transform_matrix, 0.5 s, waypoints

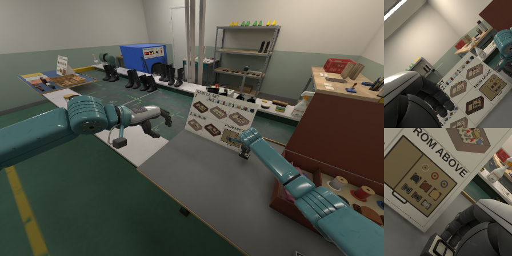R 610 -290 51, 0 0 -100, 77 -64 0, 30, tips 15 25 124, 21 70 125, 4 71 125. L 500 108 304, 31 -28 -91, -66 62 -42, 41, tips 15 -19 124, 21 -75 125, 4 -75 125. Base. Head 0 37. Camera 129 0 592, 80 0 -60, 0 -100 0
right matrix: 0.638 0.770 0.003 0.610 0.770 -0.638 0.000 -0.290 0.002 0.003 -1.000 0.051; gripper: 0.030; thumb: 0.015 0.025 0.124; index: 0.021 0.070 0.125; middle: 0.004 0.071 0.125
left matrix: -0.680 -0.663 0.313 0.500 -0.733 0.619 -0.281 0.108 -0.007 -0.421 -0.907 0.304; gripper: 0.041; thumb: 0.015 -0.019 0.124; index: 0.021 -0.075 0.125; middle: 0.004 -0.075 0.125
base: 0.000 0.000 0.000
head: 0.002 0.649

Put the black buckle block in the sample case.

right matrix: 0.634 0.773 -0.003 0.605 0.773 -0.634 0.006 -0.290 0.003 -0.006 -1.000 0.086; gripper: 0.016; thumb: 0.017 0.039 0.121; index: 0.020 0.060 0.123; middle: 0.004 0.067 0.124
left matrix: -0.680 -0.663 0.313 0.501 -0.733 0.619 -0.281 0.108 -0.007 -0.421 -0.907 0.304; gripper: 0.042; thumb: 0.016 -0.019 0.124
head: 0.003 0.648
